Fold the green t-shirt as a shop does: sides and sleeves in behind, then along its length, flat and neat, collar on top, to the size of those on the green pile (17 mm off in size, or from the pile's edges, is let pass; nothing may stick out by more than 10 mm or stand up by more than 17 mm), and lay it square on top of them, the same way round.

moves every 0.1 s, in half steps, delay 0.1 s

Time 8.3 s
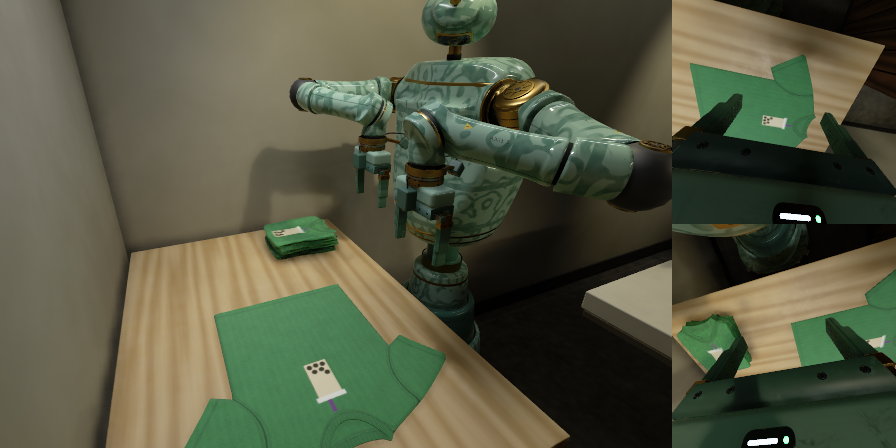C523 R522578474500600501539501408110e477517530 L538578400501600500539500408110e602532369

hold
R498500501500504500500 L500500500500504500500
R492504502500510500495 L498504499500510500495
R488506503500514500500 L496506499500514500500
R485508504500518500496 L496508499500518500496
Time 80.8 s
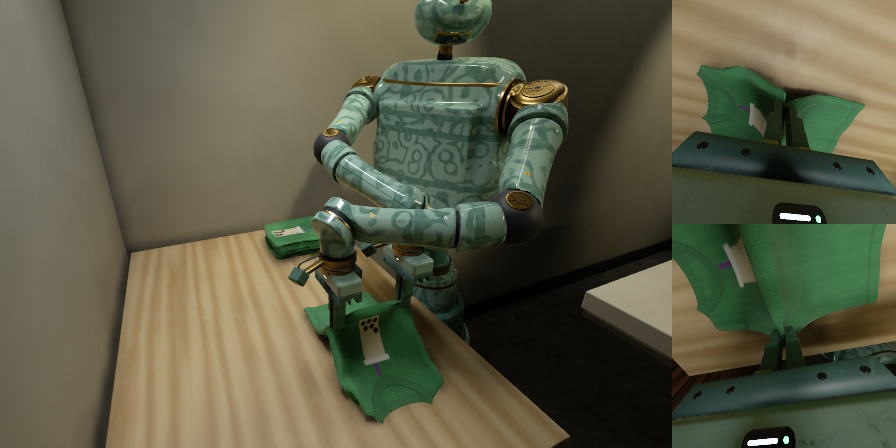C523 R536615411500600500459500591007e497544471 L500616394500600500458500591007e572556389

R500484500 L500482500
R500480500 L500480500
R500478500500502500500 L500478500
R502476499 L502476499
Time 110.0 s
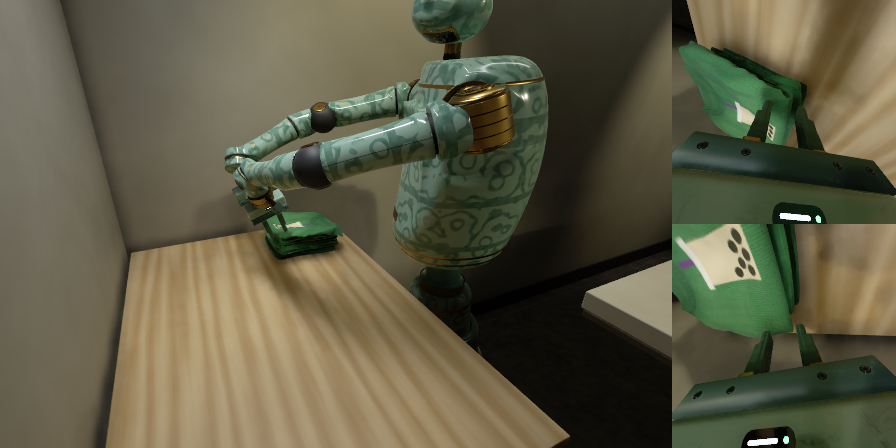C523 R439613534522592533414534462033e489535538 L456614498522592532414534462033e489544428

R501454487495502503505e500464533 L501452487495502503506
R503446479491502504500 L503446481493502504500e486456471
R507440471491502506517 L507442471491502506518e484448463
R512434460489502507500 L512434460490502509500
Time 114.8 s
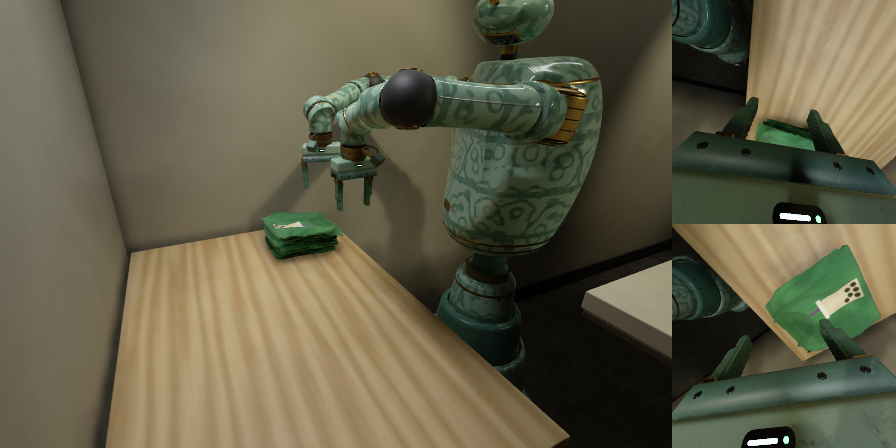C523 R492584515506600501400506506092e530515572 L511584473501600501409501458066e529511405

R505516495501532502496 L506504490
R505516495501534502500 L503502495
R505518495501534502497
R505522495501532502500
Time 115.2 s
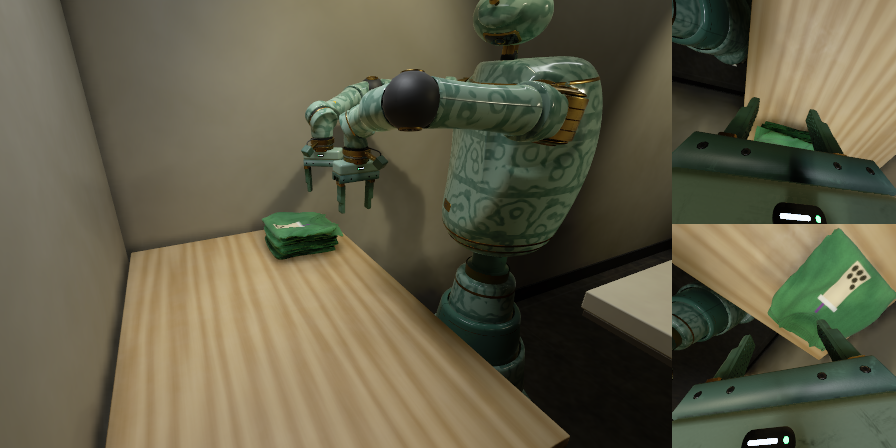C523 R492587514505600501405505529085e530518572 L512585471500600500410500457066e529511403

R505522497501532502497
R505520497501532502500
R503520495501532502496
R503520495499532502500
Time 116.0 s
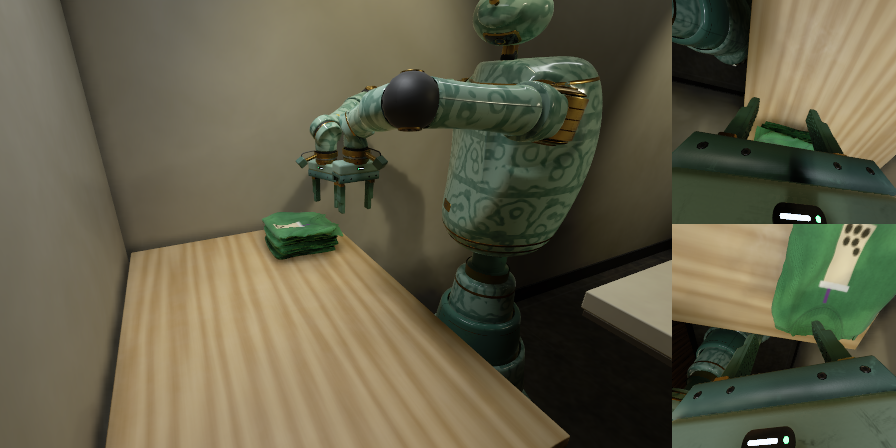C523 R494597512502600500428502569075e530525572 L512585471500600500410500457066e529511403

R503520497501526502495
R503520497501524502500
R501518498501524502500
R501518498501522502500
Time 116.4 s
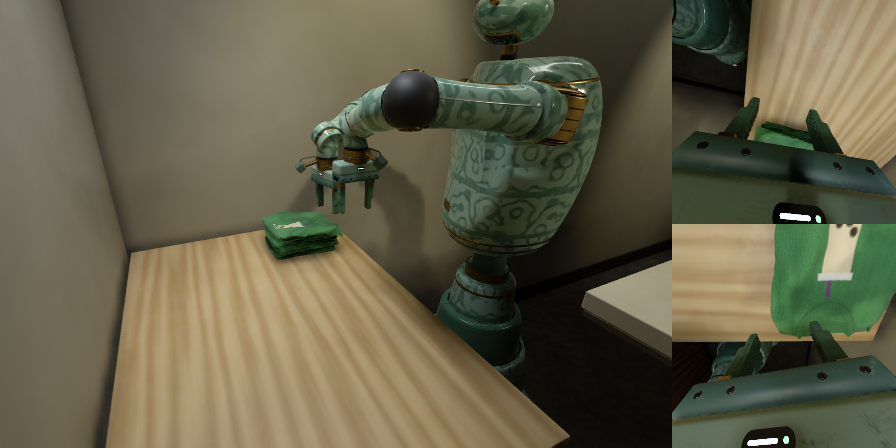C523 R494602512501600500444500583070e531529572 L512585471500600500410500457066e529511403

R504516499501520502496
R504514499499518502500
R502512499498516501500
R500508500500510500500
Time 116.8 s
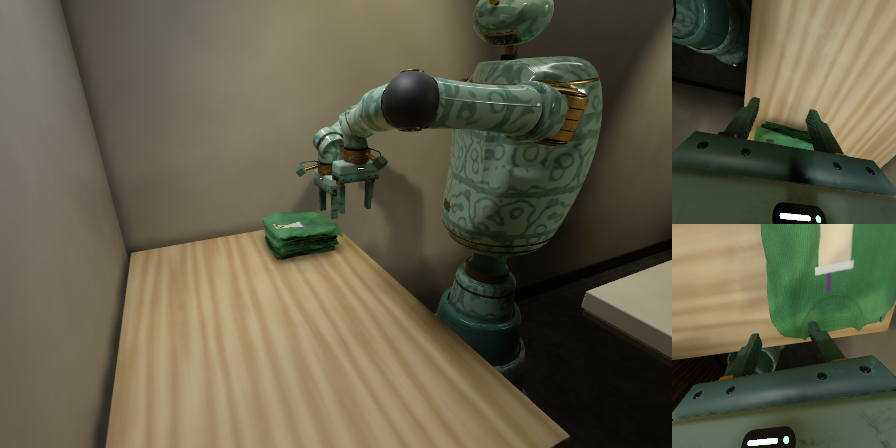C523 R494605511500600500454500589066e531531572 L512585471500600500410500457066e529511403

hold
R502500499
hold
R502500499
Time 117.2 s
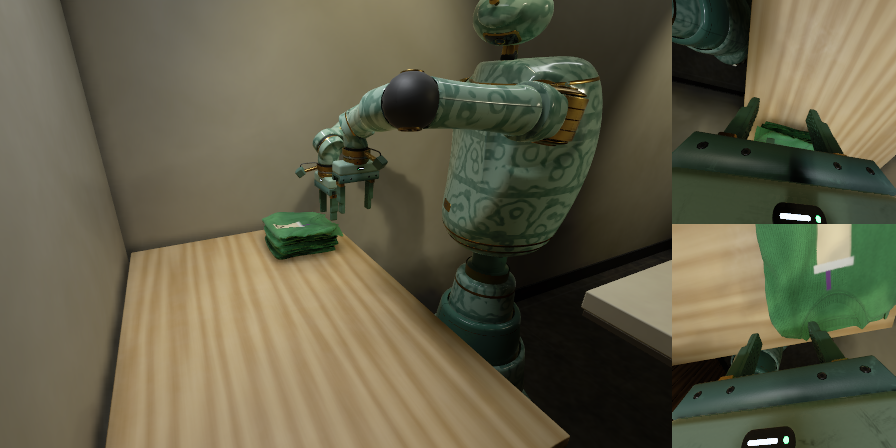C523 R494606511500600500457500590066e531532572 L512585471500600500410500457066e529511403

R500504500
R500510500
R500520500
R500526500
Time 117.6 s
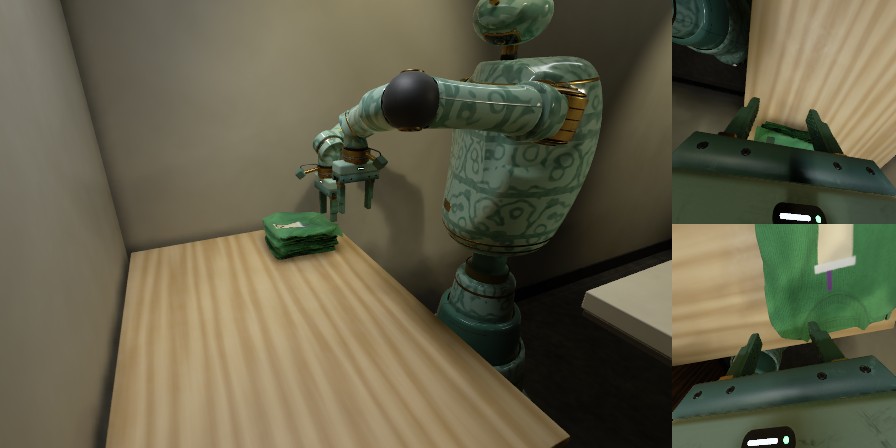C523 R494607511500600500457500590066e531533571 L512585471500600500410500457066e529511403

R500530500
R500532500
R500532500
R500530500
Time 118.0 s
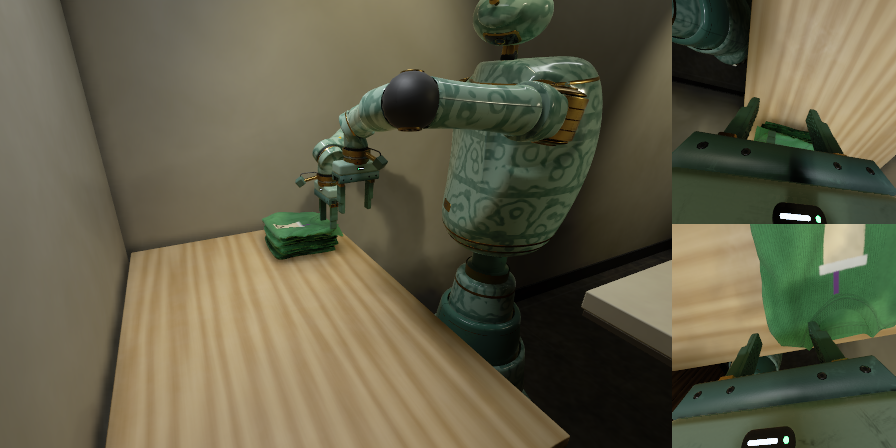C523 R494614511500600500457500590066e531537570 L512585471500600500410500457066e529511403

R500522500
R500516500
hold
hold
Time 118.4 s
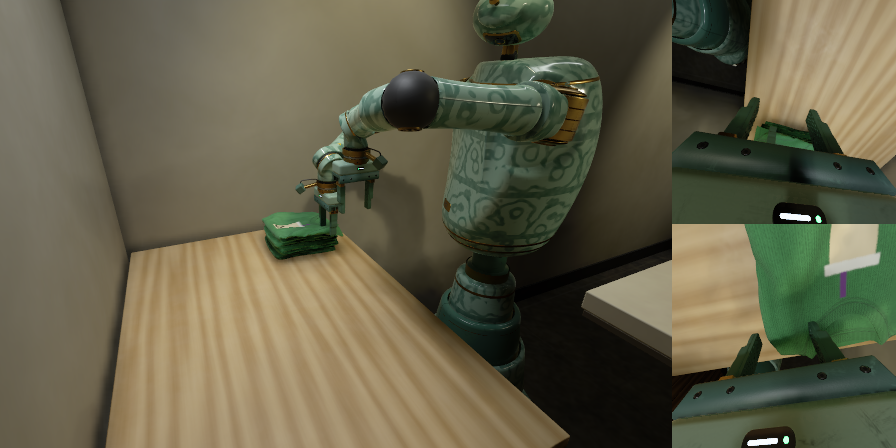C523 R494618511500600500457500590066e532540569 L512585471500600500410500457066e529511403

hold
R502498499500500500487
hold
hold
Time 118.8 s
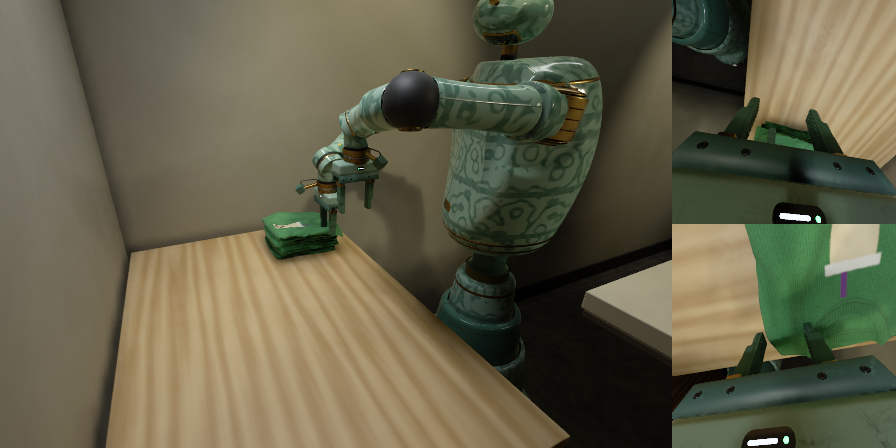C523 R494618511500600500457500590053e532540569 L512585471500600500410500457066e529511403

R500500500
R500500500500500500487
hold
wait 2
R500498500500500500490
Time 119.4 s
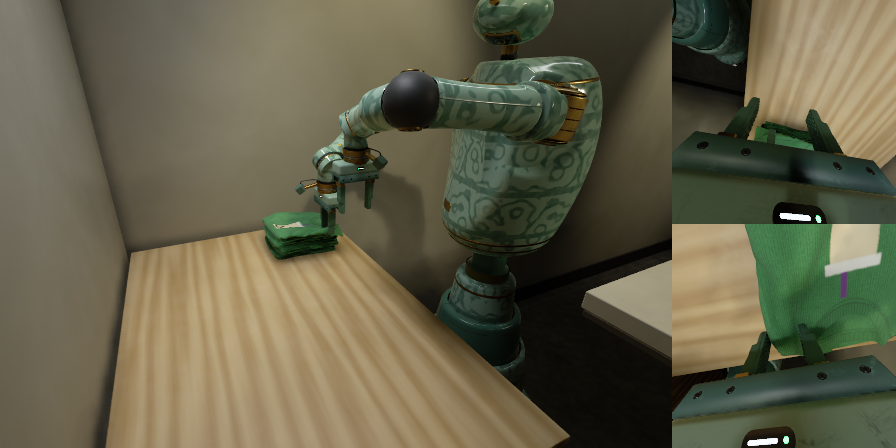C523 R494618511500600500457500590040e532540569 L512585471500600500410500457066e529511403

R500498500500500500490
R502498499500500500496
hold
hold
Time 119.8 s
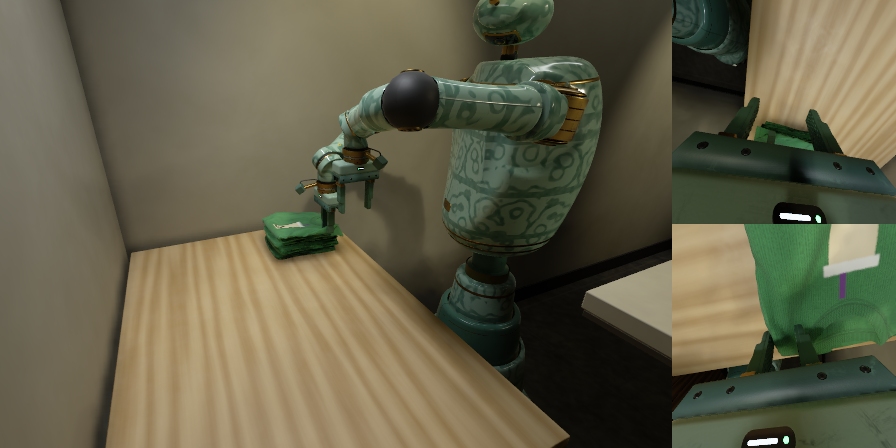C523 R494618511500600500457500590026e532540569 L512585471500600500410500457066e529511403

R501500502
R501500502500500500490
R500500500500500500490
R502500499500500500497
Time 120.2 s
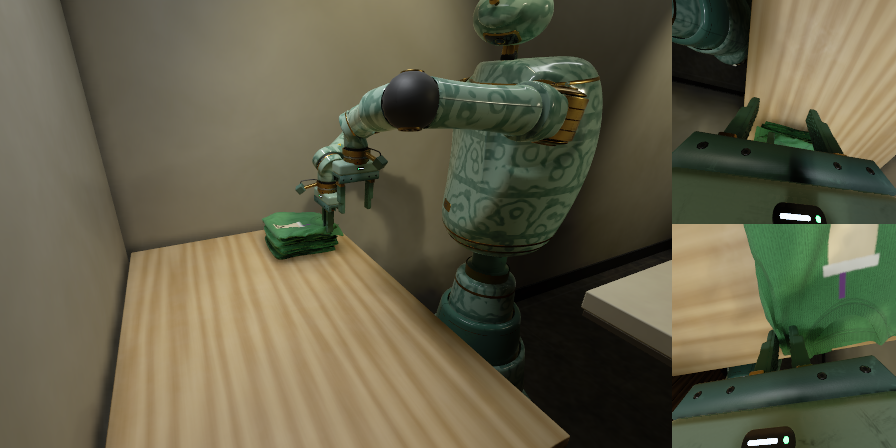C523 R494618511500600500457500590016e532540569 L512585471500600500410500457066e529511403

hold
hold
R500498500
R500498500500500500494
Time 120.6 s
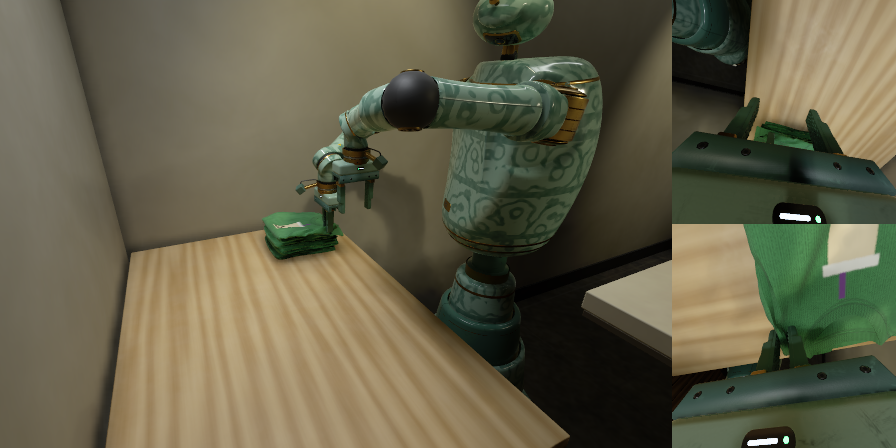C523 R494618511500600500457500590013e532540569 L512585471500600500410500457066e529511403

R500498500500500500494
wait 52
R500490500499498502500
R500482500499494504500
R498472501499492504500
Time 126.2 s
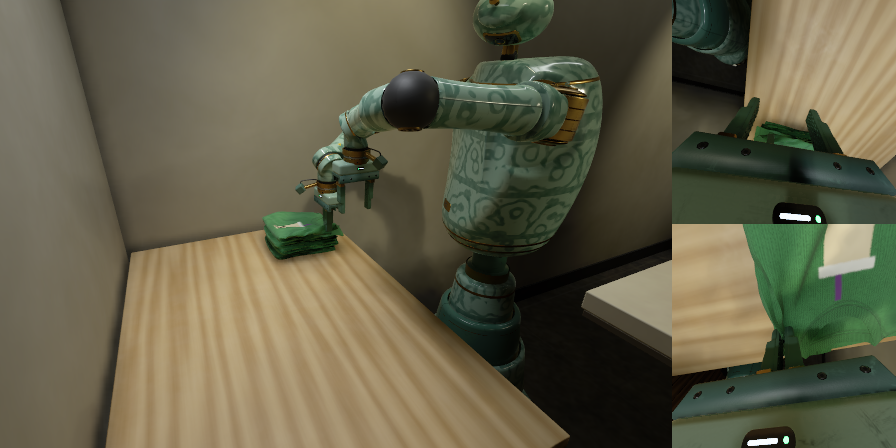C523 R494618511500600500456500590005e532540569 L512585471500600500410500457066e529511403

R497468503499490504500
R492462502500488506500
R490458503500486508500
R488454503500486508500
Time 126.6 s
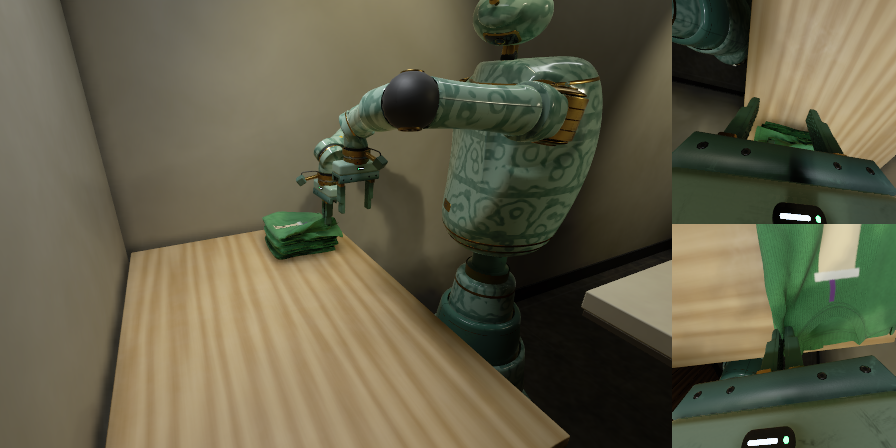C523 R493611512496600499450499587005e532535572 L512585471500600500410500457066e529511403

R484452502500484508500
R480452501501482510500
R476452502501482510500 L500500500500500500497
R472452503499480511500 L499500504
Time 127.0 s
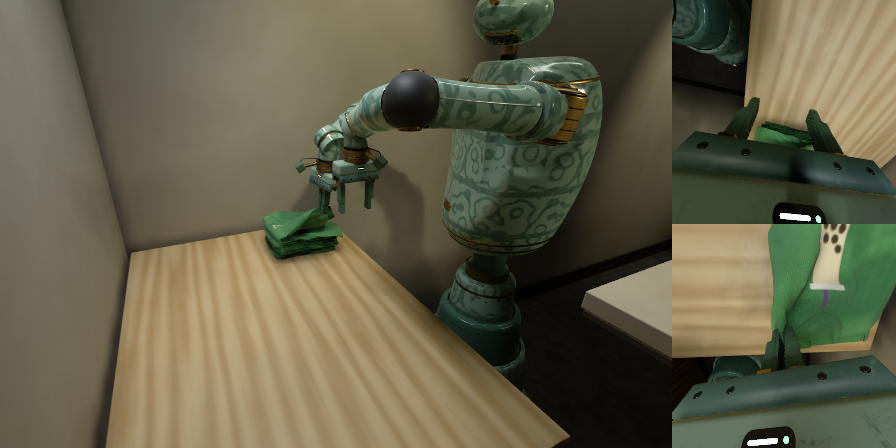C523 R489602512489599498440495580005e531529574 L512585471500600500410500457066e529511403

R468454502499480511500 L497502511498500501497
R464458503499480513500 L494506518
R459460502499480513500 L491508521501500502495
R455464501499480513500 L490508525
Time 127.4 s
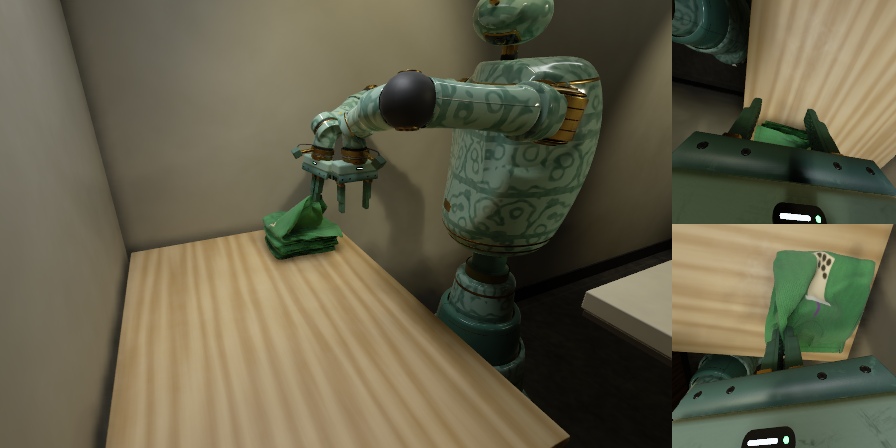C523 R482592513481598495429490570005e531523575 L510586474500600499410500457055e528512407

R454468499499480511500 L489508528500500500495
R453472502501482510500 L488510532
R453476504501484510500 L486512533500500500495
R455480501499484511500 L488512532
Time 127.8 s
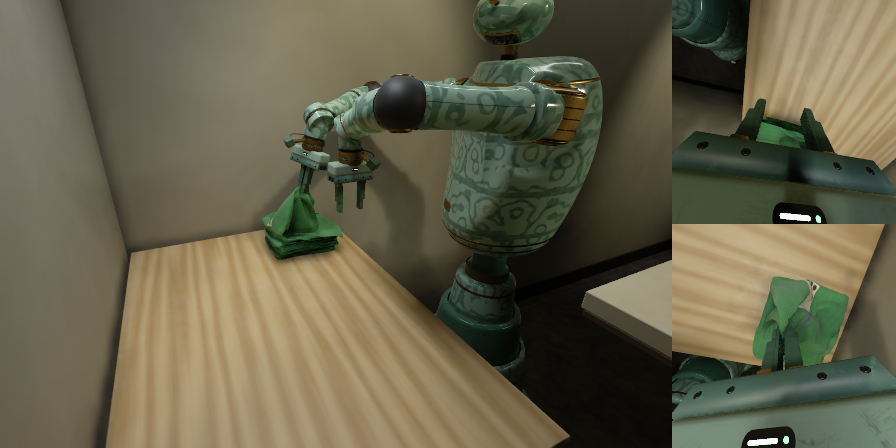C523 R473586513475597492422485561005e531521574 L508588479500600499410500457050e527513412

R456484499498486509500 L489510530501500502497
R461488500500488508500 L491508527
R465490501500490508500 L490508525
R471492499500490506500 L493506520
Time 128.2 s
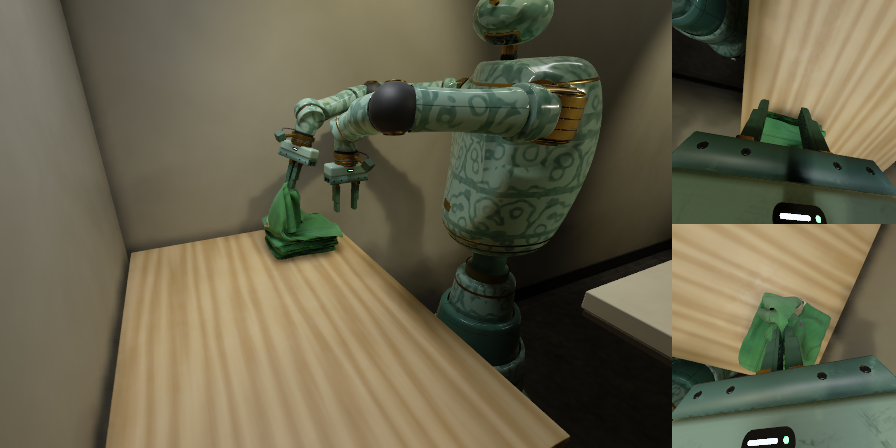C523 R464583513471595489417481552005e530521571 L505591485500600499410499457042e525516419

R477492500499492504500 L495504514
L498502507
R498498501 L501500502500500500497
R500500500501500502500
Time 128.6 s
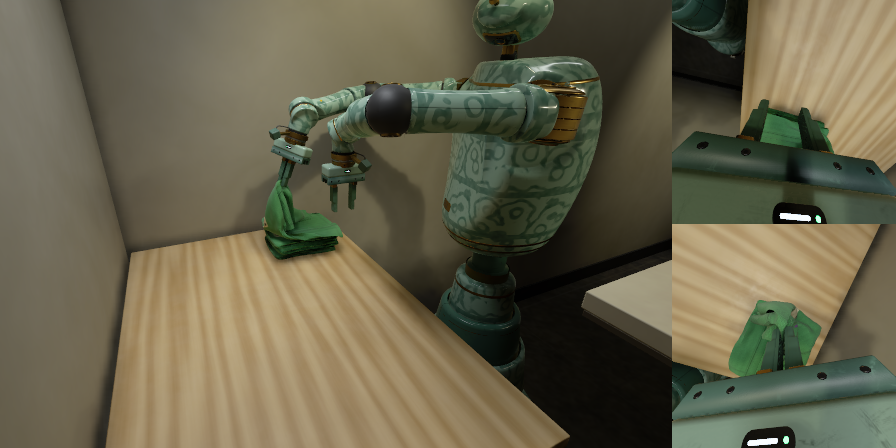C523 R459582513468594486415478548005e529521569 L504592488500600499410499457041e525517422

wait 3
R502498499
hold
L499500502
R498498501 L495502512
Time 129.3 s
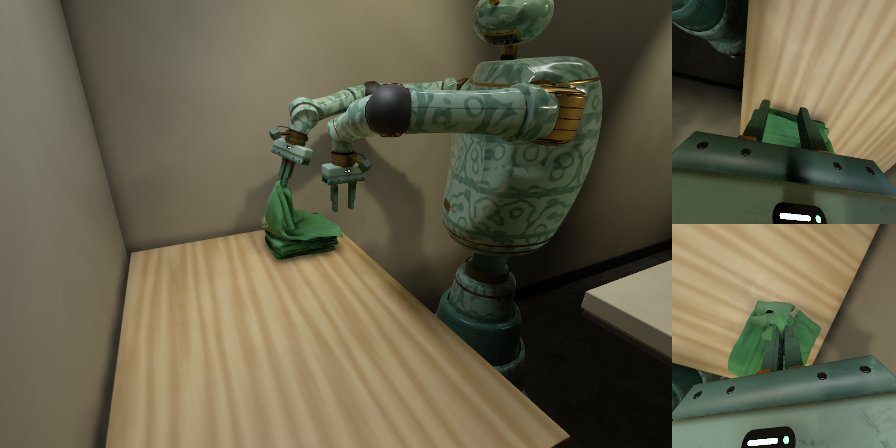C523 R459582513468594487415478548005e529521569 L504592488500600499410499457039e525517422

R494496502 L490504525
R490496503 L485508537
R486494504 L482512544
R484494502 L480516549502502501500
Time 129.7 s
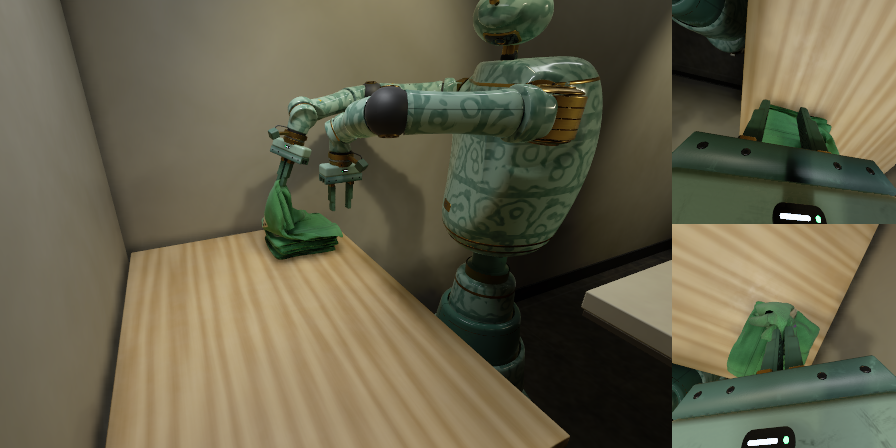C523 R458581513468594487415478548005e529521569 L502593493500600499410500457039e524518427

R484494502 L476522552502502501503
R484494502502500499500 L478530549
R486494504 L480534549
R488494503 L480540542
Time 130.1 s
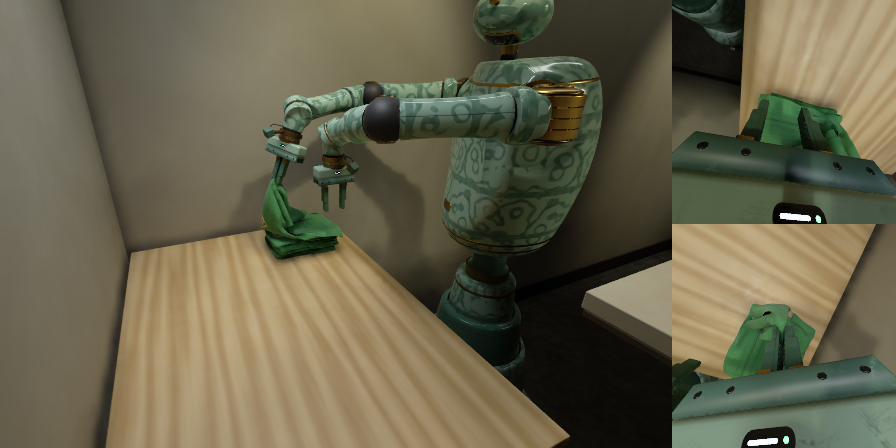C523 R454580514468594487415478548005e528521564 L497599504500600500409500458042e525526442

R492496502 L484546535
L487550528501502502500
L489550521
L493546514
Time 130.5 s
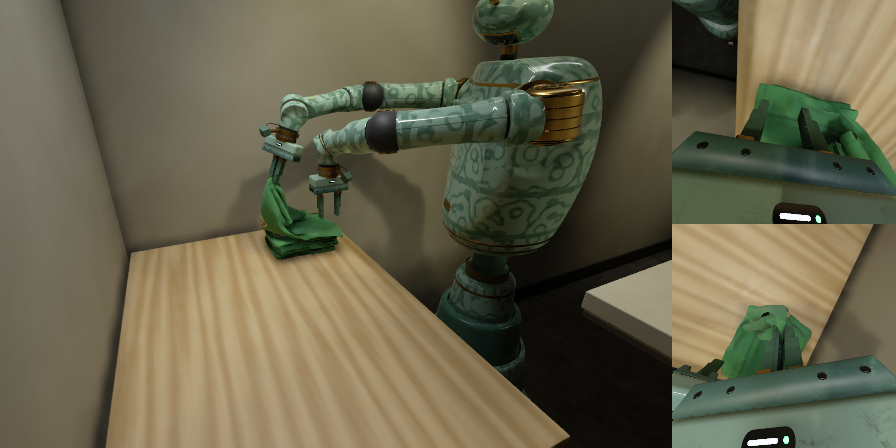C523 R452580514468594487415478548005e528521563 L494607510500600500409500458042e527532450

L496542509
L497536505
L499528502
L498514501
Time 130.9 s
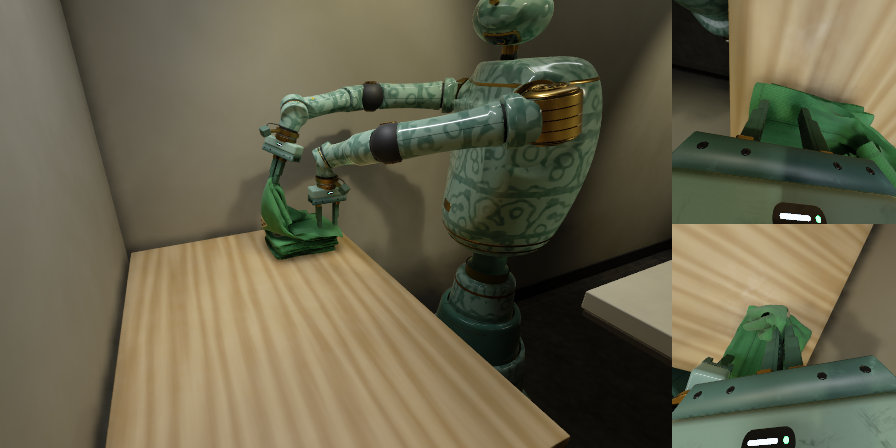C523 R452580514468594487415478548005e528521563 L492616513500600500409500459042e530538455

hold
hold
hold
L502502499
L502508499
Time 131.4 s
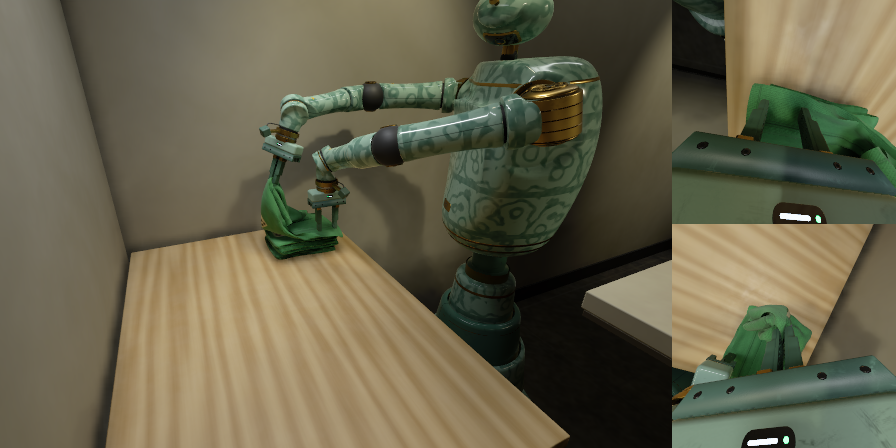C523 R452580514468594487415478548005e528521563 L492618513500600500409500459042e531540456

L502512499
L501512502
L501512502
L500510500
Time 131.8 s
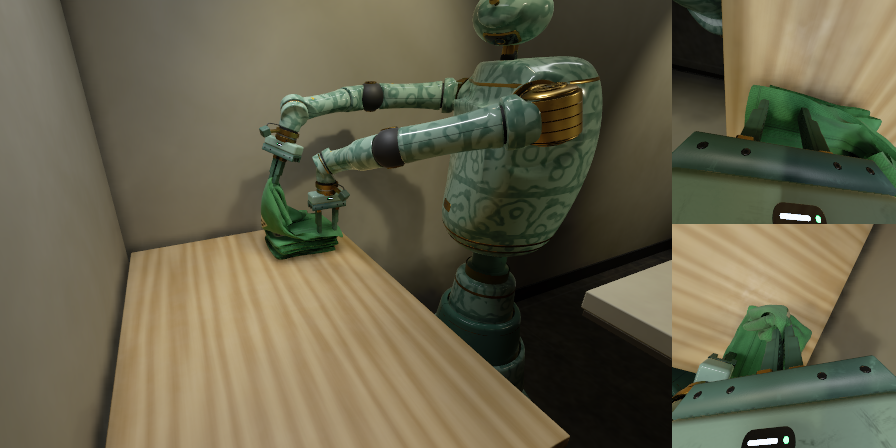C523 R452580514468594487415478548005e528521563 L492621513500600500409500459042e532542458

L501508498
L502508499
hold
hold
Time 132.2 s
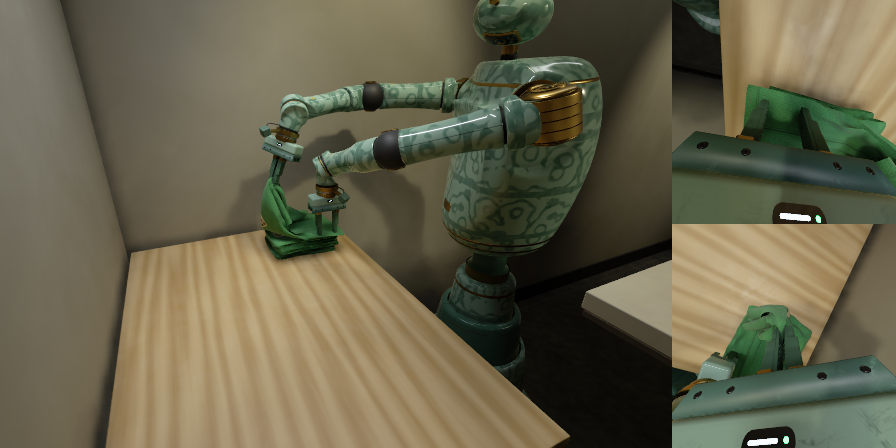C523 R452580514468594487415478548005e528521563 L492622513499600500409500459042e532542458

hold
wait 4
L499504498500500500495
hold
L497504497499500498495
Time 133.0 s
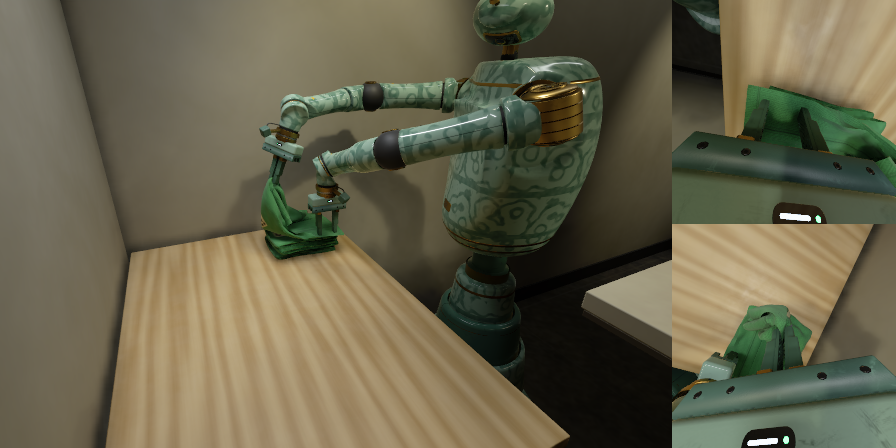C523 R452580514468594487415478548005e528521563 L492622513499600500409499459038e532542458

L495504495
L495504497500500500495
L495504495
L495506495500500500495
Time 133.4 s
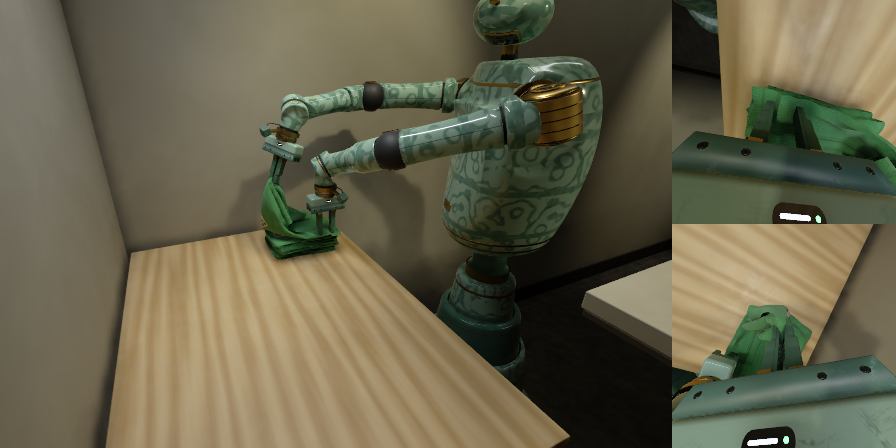C523 R452580514468594487415478548005e528521563 L491622513500600501409500459028e533543458

L495504495
L495504495500500500495
L493506496
L495504495498500501495
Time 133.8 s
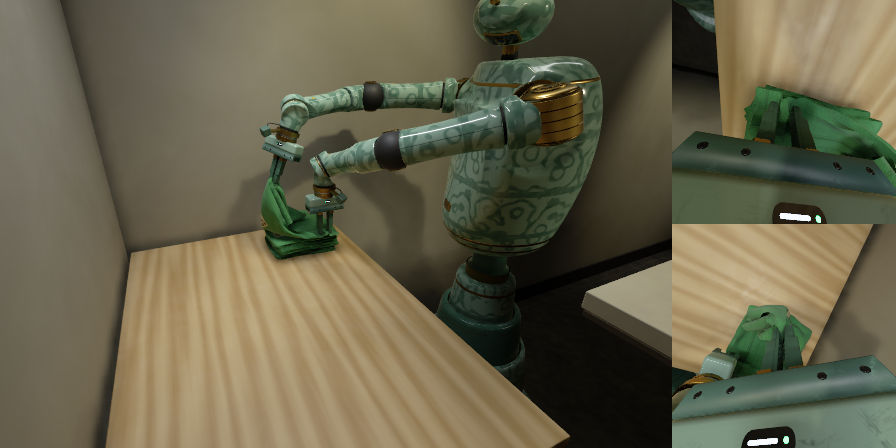C523 R452580514468594487415478548005e528521563 L490622512500600501409500459019e533543458

L495504495
L495506495498500501495
L495504495500500500500
L495504495500500500495
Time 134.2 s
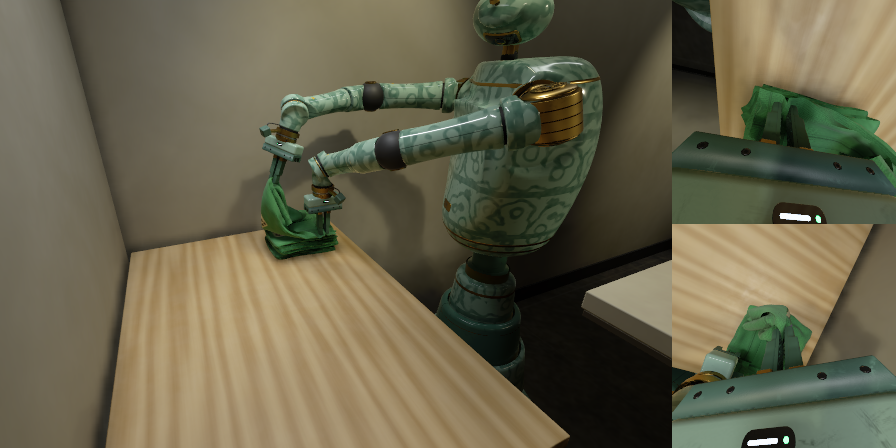C523 R452580514468594487415478548005e528521563 L489622512500600501409500459010e533543459

L492506494500500500495
L492504494
L495504495
hold
